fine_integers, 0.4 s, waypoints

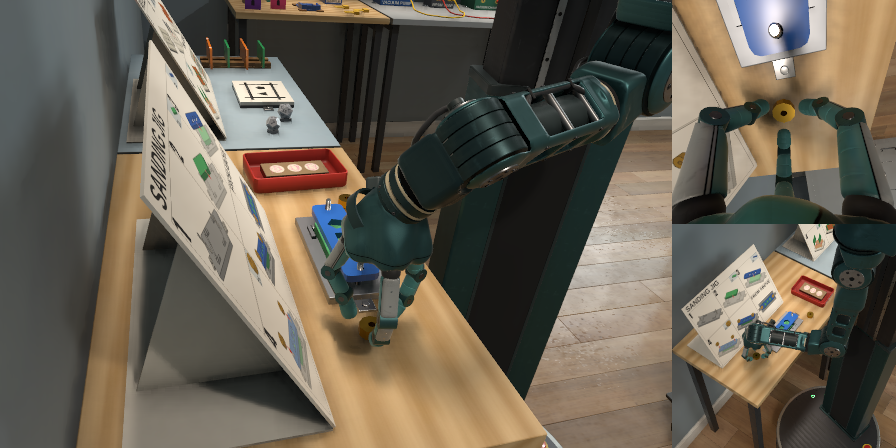R 203 -287 31, 0 0 -100, 46 89 0, 41, tips 0 -29 152, 25 14 153, -25 14 153. Base. Camera 673 -388 432, -86 8 -51, 5 100 9
20329,-28725,3061,7496,30494,17,4091,0,-2881,15235,2504,1445,15271,-2471,1427,15283,0,0,0

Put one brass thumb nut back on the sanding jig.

20310,-28705,1693,7489,30489,-6,2381,0,-2052,15233,1686,962,15271,-1653,943,15283,1,0,-3
